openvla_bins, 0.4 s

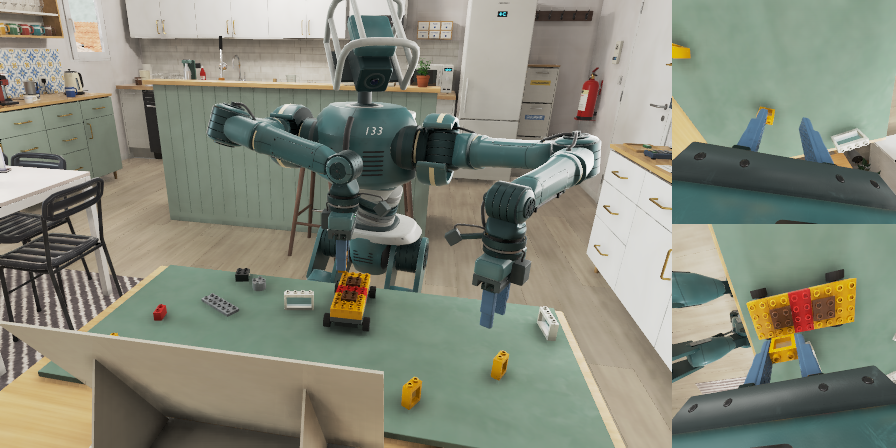R 14 80 981, -1 93 37, -16 36 -92, 31. L 280 159 802, 0 93 37, 65 -28 70, 46. Base. Camera 546, 1 -93 -36

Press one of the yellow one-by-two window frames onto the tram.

128 133 130 128 128 128 45 128 128 128 128 128 128 106 128 128 128
